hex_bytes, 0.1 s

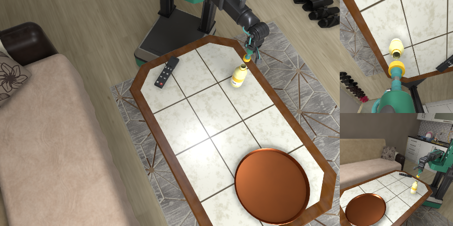R 369 1145 749, 0 100 0, -93 0 -36, 0. Camera 1985, -1 93 37, 100 1 0

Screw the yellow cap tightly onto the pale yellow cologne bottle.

800800876800800800FFF
